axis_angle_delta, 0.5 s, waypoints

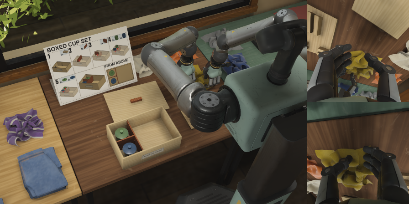R 566 -150 24, 17 0 -98, -98 -1 -17, 26, tips 0 -23 144, 23 21 146, 0 21 146, -23 21 146. L 546 25 106, 1 0 -100, 94 35 1, 32, tips 0 26 145, 23 -24 147, 0 -24 147, -23 -24 147. Base. Camera -526 773 1554, 55 -30 -78, -42 -90 5

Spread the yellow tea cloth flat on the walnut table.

right position: -1.8 -0.3 -0.2; gripper: 2.6; thumb: 0.0 0.0 0.0; index: 0.0 0.0 0.0; middle: 0.0 0.0 0.0; ring: 0.0 0.0 0.0
left position: 0.0 0.0 0.0; gripper: 3.2; thumb: 0.0 0.0 0.0; index: 0.0 -0.1 0.0; middle: 0.0 0.1 0.0; ring: 0.0 0.0 0.0
base: 0.0 0.0 0.0
